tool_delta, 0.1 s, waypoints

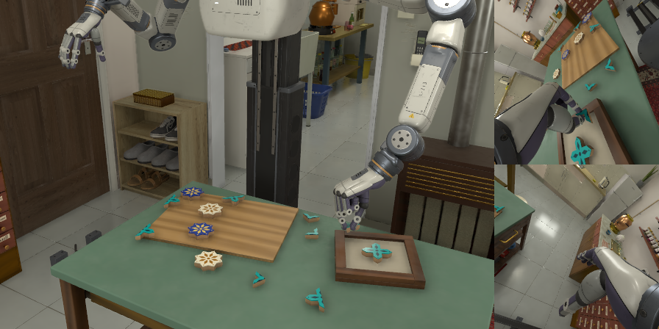R -467 303 1499, 0 100 0, -54 0 -84, 96, tips 15 -12 123, 21 106 124, 4 106 125, -13 107 122, -28 104 102. L 236 571 1014, -4 98 -20, 100 2 -9, 0, tips 15 -37 124, 16 -55 126, 6 -45 62, -10 -42 56, -22 -42 51. Base. Camera 631, 0 39 92, 100 -1 0

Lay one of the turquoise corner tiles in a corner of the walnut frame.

R500500500 L501501502500500500501t502488496i502512496m500500500r501501501l500500500 B500500499
